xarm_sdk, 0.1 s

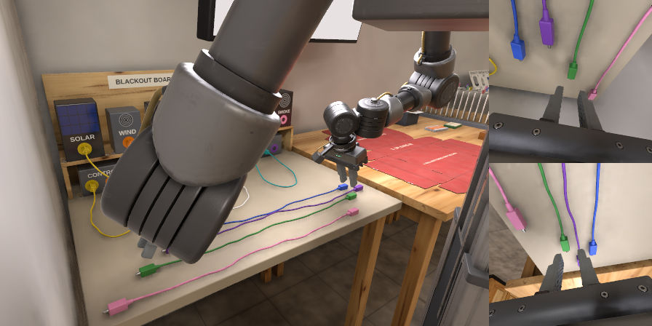R 172 -307 62, -17 -34 -93, 90 -43 0, 25. L 449 215 65, 25 44 -86, -85 52 2, 25. Base. Camera 59 544 437, 44 -81 -38, -88 -48 2
right.set_servo_cartesian([171.7, -307.5, 61.8, -179.8, 22.3, 64.4])
right.set_gripper_position(192)
left.set_servo_cartesian([449.2, 214.8, 64.8, 178.4, 30.5, -122.5])
left.set_gripper_position(192)
base.move(0.0, 0.0, 0.0)

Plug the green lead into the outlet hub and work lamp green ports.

right.set_servo_cartesian([162.7, -311.0, 59.7, -179.7, 24.1, 62.7])
left.set_servo_cartesian([449.8, 211.5, 60.9, 180.2, 32.0, -120.1])
